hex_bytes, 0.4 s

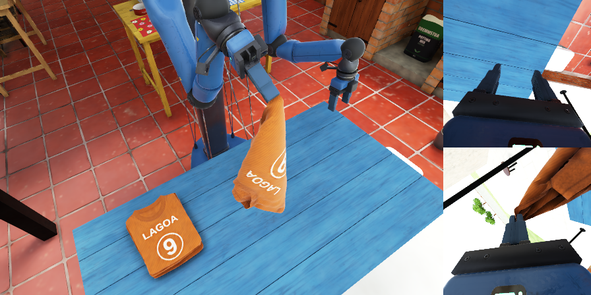R 74 337 394, 50 44 -74, 7 84 54, 3. L 416 713 753, 6 99 -10, 84 0 54, 66. Base. Camera 1676, -6 79 61, 100 7 0

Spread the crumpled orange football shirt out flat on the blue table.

91D7FE7F47E5829586FEE84C8BB79A7F67BA8034C4800800800
